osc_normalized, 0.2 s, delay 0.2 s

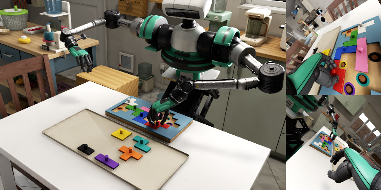R 384 -426 163, 5 27 -96, 18 95 27, 26, tips 15 26 124, 23 67 125, 7 67 125, -9 40 66, -21 39 59. L 439 53 43, 5 -4 -100, -59 81 -7, 26, tips 15 -27 124, 24 -67 125, 6 -67 126, -9 -40 66, -21 -39 59. Base. Camera 1394 571 737, -75 -47 -46, -55 84 3

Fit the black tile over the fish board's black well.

[0.149, 0.141, -0.005, -0.022, 0.003, -0.070, 0.45, 0.000, 0.000, 0.000, 0.000, 0.000, 0.000, 0.000, 0.000, 0.000, 0.000, 0.000, 0.000, 0.000, 0.000, 0.000, -0.006, 0.015, 0.132, 0.000, 0.000, 0.000, 0.46, 0.000, 0.000, 0.000, 0.000, 0.000, 0.000, 0.000, 0.000, 0.000, 0.000, 0.000, 0.000, 0.000, 0.000, 0.000, 0.000, 0.000, 0.000]
